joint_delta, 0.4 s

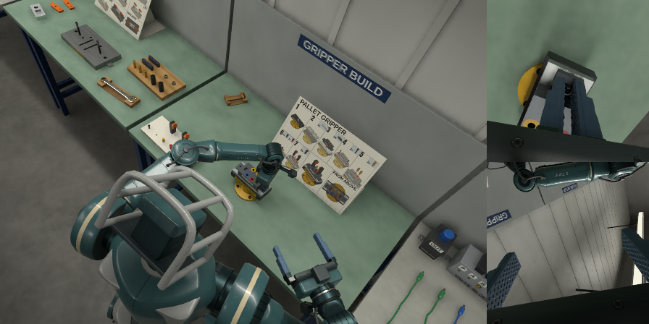R joints 12 46 77 144 -51 89 14, 216 -277 423, 67 74 -7, -73 67 8, 110. L joints 95 -13 -105 45 -74 80 -40, 531 -102 110, 0 -4 -100, -99 10 -1, 9. Torso joints 461. Base. Camera -185 -212 1253, 55 17 -82, 44 -89 11

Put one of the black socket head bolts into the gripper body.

R500497501501500501499500 L507507484515517487502491 T501 B500500500
